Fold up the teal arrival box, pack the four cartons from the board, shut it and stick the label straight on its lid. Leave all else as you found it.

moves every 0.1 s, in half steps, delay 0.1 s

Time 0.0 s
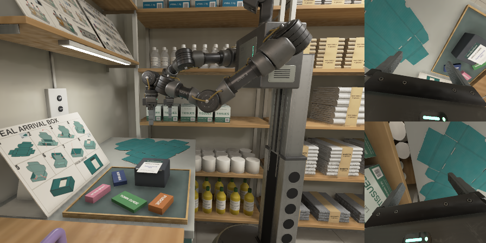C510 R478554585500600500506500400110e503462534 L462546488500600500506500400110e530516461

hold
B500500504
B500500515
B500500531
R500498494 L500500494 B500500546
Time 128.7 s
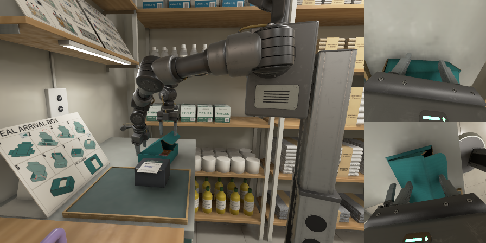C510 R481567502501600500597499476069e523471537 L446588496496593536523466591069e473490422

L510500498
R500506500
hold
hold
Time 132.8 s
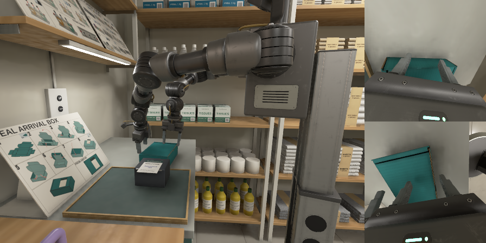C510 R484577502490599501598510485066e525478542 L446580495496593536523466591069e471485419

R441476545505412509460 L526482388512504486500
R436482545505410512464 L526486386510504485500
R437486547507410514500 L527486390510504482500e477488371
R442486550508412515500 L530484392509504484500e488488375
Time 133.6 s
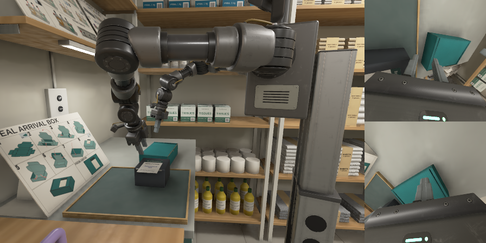C510 R460566521477597490543519588000e528468545 L457571452515586548518450585036e461478367

R481494516505472507500 L529486388510504485500
R494498508 L530486387510504485500
L530484389510504485500
L529484394510504485500
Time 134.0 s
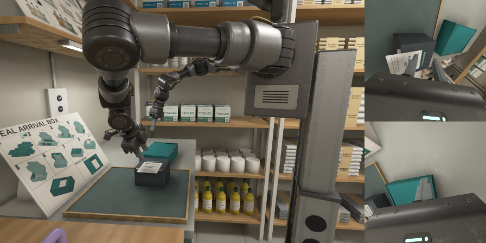C510 R455565525475596488519517597000e527469545 L463568429525580554514442580036e467478341

L524488413507504488500e543510421
L516492438505502491500e534510445
L509498468502502494500e513504475
L503500490
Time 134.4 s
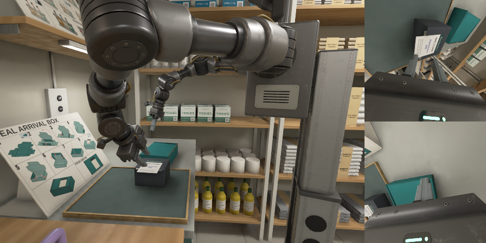C510 R455565524475596488519517597000e527469545 L468565410532575558511436576036e476479324

hold
hold
L501532511500498500500
L502560520
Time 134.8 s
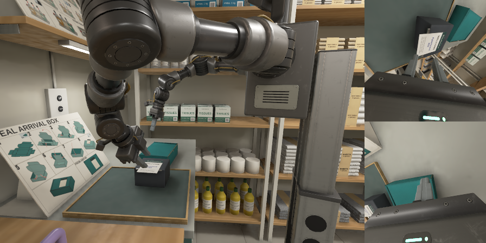C510 R455565525475596488519517597000e527469545 L468565409534574558510436576036e477479323

R500500500 L501560517
L500540513
L503518521
L507502529
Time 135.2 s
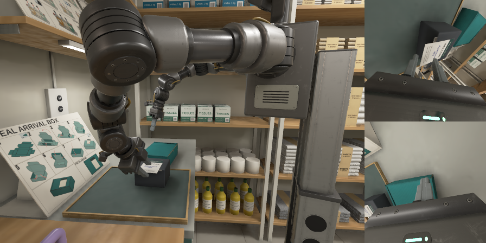C510 R455565525475596488519517597000e528469545 L468576412534574558510436576036e474485328

L505490525
L501486511
L499484504
L500484503500500500464
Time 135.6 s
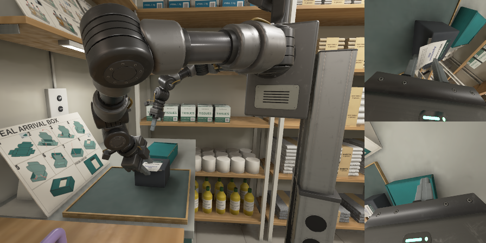C510 R455565525475596488519517597000e527469545 L469575416533574558510436576036e473485331

L502486501
L501488498
L500492497
hold
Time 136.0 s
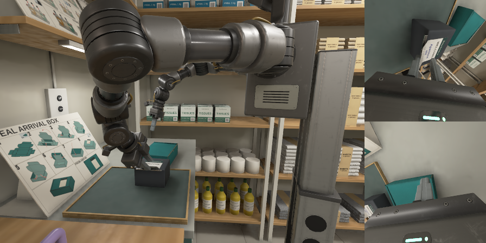C510 R455565525475596488519517597000e528469545 L469572417533574558510436576018e473484330

hold
hold
hold
hold
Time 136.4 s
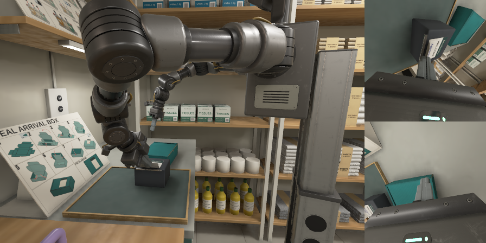C510 R455565524475596488519517597000e527469545 L469572416533574558510436576000e473483330

L499494502
L500486500
L500480500
L500480500
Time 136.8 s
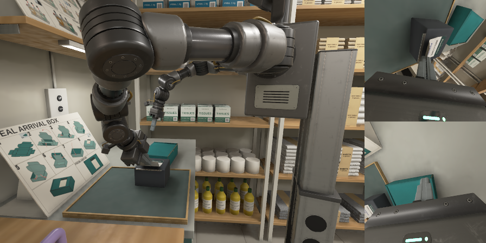C510 R455565525475596488519517597000e527469545 L469570416533574558510436576000e473483329

L502476501e497482497
L500472506
L502468510
L504466511
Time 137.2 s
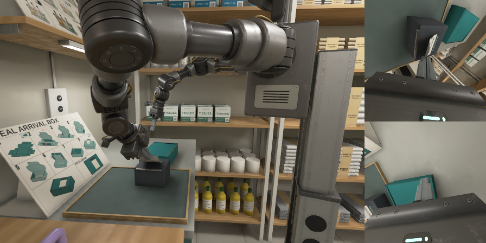C510 R455565524475596488519517597000e527469545 L469564417533574558510436576000e473479329

L503464513
L501462511
L501458508
L500454506
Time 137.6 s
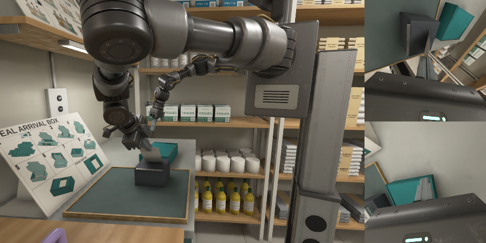C510 R455565525475596488519517597000e527469545 L469557420533574558510436576000e474476328

L502448504
L502448510498496499500
L503472539490478502500
L504500574484460507500e474484546
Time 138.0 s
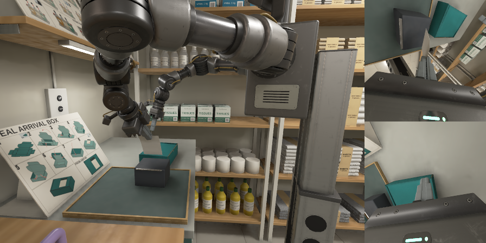C510 R455565524475596488519517597000e527469545 L469546421531575559507437577000e475472327

L504514595482448509500
L503514599485444508500
L504514598489444509500
L506514596494444510500
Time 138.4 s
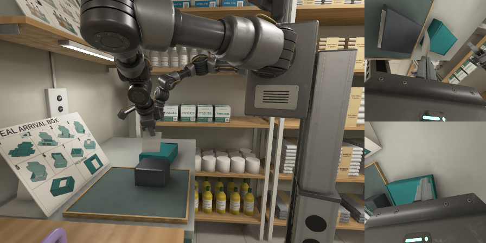C510 R455565525475596488519517597000e527469545 L470549441506583556481446582000e468470340

L506516596498442512500
L506516596501442511500e477488664
L504516598505442512500
L503514596510444513500
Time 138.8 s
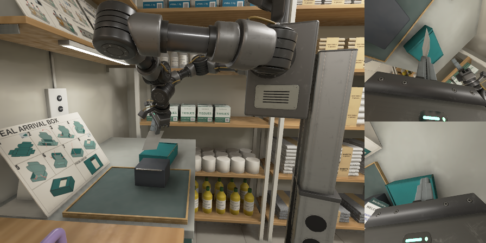C510 R455565524475596488519517597000e527469545 L471552460477583551453445569000e461469369

L504516598514444514500
L504516595516446516500
L506516596520448517500
L505514593523450516500e588520678
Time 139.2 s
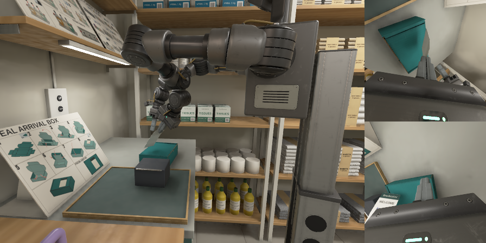C510 R455565525475596488519517597000e527469545 L472555481451574545437434540000e466470408

L505512578521460515500e589512646
L502506557518472513500e570512600
L500504528509484508500
L498500506503494503500
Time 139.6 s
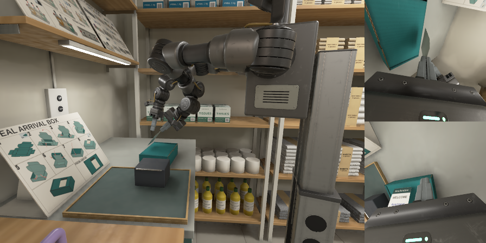C510 R455565525475596488519517597000e527469545 L473558496433563540437424514000e482473437

hold
hold
hold
hold
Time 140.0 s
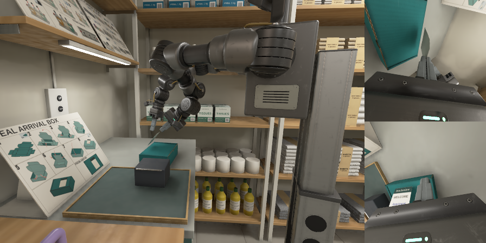C510 R455565524475596488519517597000e527469545 L472558495433562540437424512000e484474439

L503518500
L504534498
L511540496
L519536495
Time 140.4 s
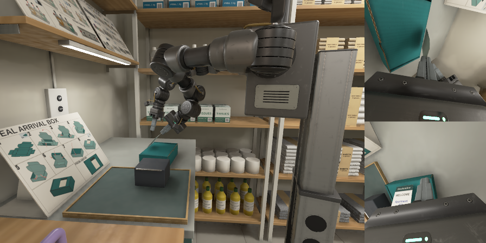C510 R455565525475596488519517597000e528469545 L473562496433562540437424513000e484477439

L522532495
R502500494 L521528497
R504508461503500497500 L518526497
R506518427505498494500 L517528496
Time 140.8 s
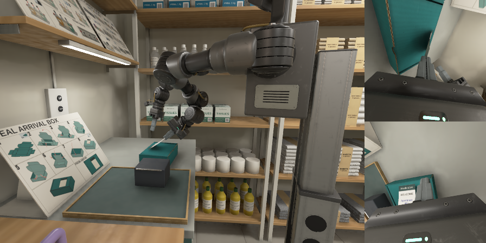C510 R455565524475596488520517597000e527469545 L477569495433562540437424513000e486483442

R506522409505498494500 L512530495
R508524407507500495500 L509532495e512524507
R510536414507500495500 L507534498
R511548428504500495500 L506530500e500530494
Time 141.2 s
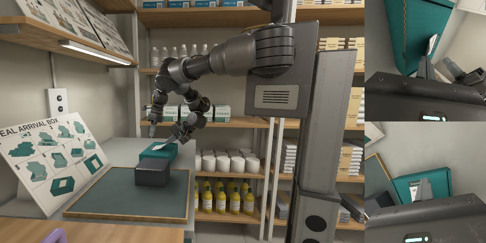C510 R457570505479597492519512597000e522471535 L480575494433562540437424513000e488489443

R510550451 L503518500
R506544471
R505536488
R505528497500500500500
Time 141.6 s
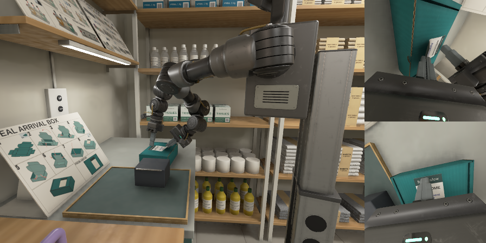C510 R458580496481598493520511597000e518478526 L480579494433562540437424513000e489493442

R504516498 L500500500
hold
hold
L500498500502500501512
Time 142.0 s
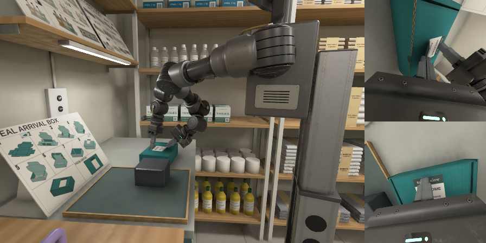C510 R459582496480598493520510597000e518480526 L480579494433562540437424513000e488493442

hold
L500500500
hold
L503498500
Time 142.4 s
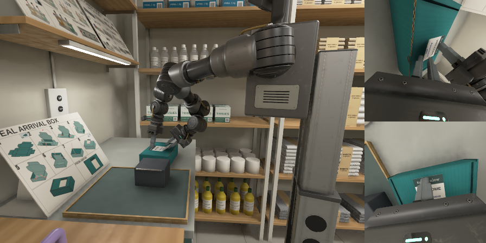C510 R459582496480598494520510597000e518480526 L480579494432562540437423512012e489493442

L505494497
L513486490
L523478485e516480521
L520462480495500493518e512442520
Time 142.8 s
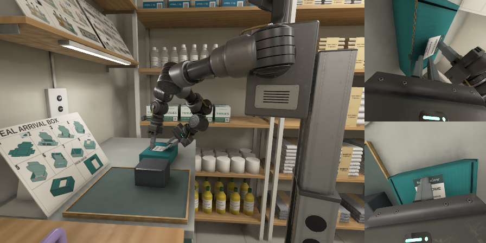C510 R459582496480598494520510597000e518480526 L483576493433562540437423512012e489493443

L508440472487500481500e486390498
R503502500 L499430455482500472500e458374462
R503492500 L496434434482500469500e451376440
R521486494 L497446414482500469500e446396421
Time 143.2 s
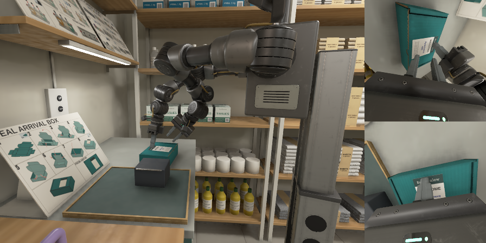C510 R459582496481598493520511597000e518480526 L485565485442574535427434519030e487475442

R552488488 L497456404483500473500
R562502489 L498462399485500477500
R536516494 L497466398485500477500
L495472410487500478500
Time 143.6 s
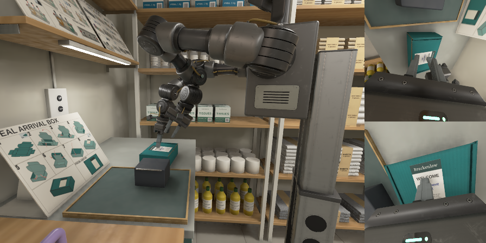C510 R468581494480598493520510597000e520478531 L484555465456586526417450525030e476458425

R498496499 L494480427491500482500
R518484494 L496488452493500489500
R553488490e509480521 Le497486482
R562502492
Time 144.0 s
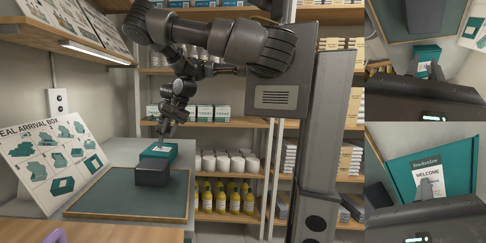C510 R471580493481598493520510597000e521477532 L483552452466592521412461528030e469453407

R537518497 L505498504
R511524499
R497514497
hold
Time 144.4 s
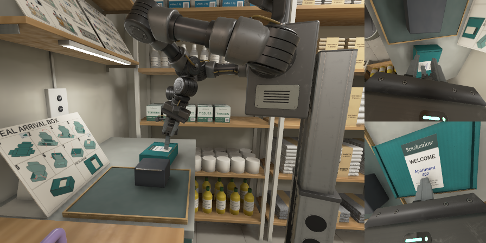C510 R478583492481598493520511597000e522478535 L484551452466592520412461528030e469451407

hold
L499500502
hold
L497500500
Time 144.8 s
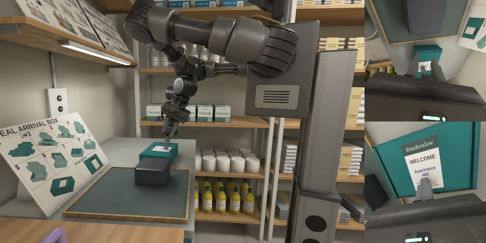C510 R478583492481598494520510597000e522477535 L484551452466592520412461528030e469451407

L496500499
L496500499
hold
L497500500
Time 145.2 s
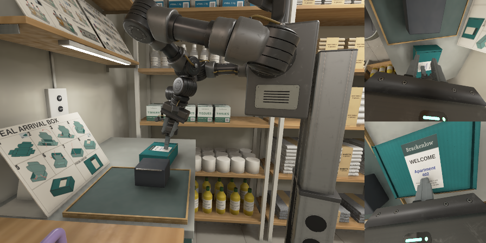C510 R478583492481598494520510598000e522477535 L483551452466592520412461528030e469451407

hold
R497502503500500500530
R499466520
R501428545503500500500
R505414572504500501500
R509424591506500502500
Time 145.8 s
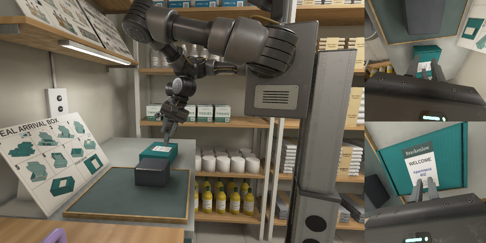C510 R478576496481598495520509598022e524472539 L482551452466592520412461528030e469451407

R509432604507500501500e546438557
R508436606507500501500e547440550
R506436605507500501500
R507438600508500499500
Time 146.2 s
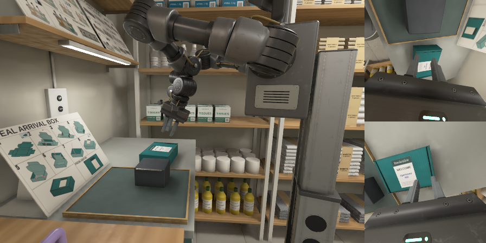C510 R480560517480598499520505598030e533458551 L483551452466592520412461528030e469451407

R509448583
R505462562506500500500
R503480534
R499494510
